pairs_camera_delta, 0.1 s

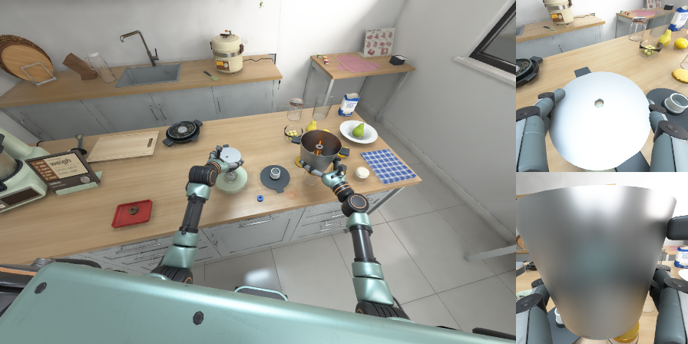R 254 -58 724, -32 -75 58, 95 -26 20, 126, tips 0 -75 145, 12 69 147, -12 66 147. L -139 -63 790, 19 -33 93, 96 28 -9, 115, tips 0 67 148, 12 -60 148, -12 -70 146. Base. Head 8 52. Camera 763, 0 -61 -79

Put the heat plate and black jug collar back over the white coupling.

R: position x=+0 y=+0 z=-2 rotation rx=+0.2 ry=-0.1 rz=+0.1 grip=-15 thumb thumb_x=+0 thumb_y=+46 thumb_z=+6 index index_x=+0 index_y=-48 index_z=+3 middle middle_x=+0 middle_y=-26 middle_z=+3 | L: position x=-1 y=+7 z=+6 rotation rx=+0.2 ry=+0.0 rz=+0.0 grip=-15 thumb thumb_x=+0 thumb_y=-40 thumb_z=+3 index index_x=+0 index_y=+27 index_z=+1 middle middle_x=+0 middle_y=+47 middle_z=+2
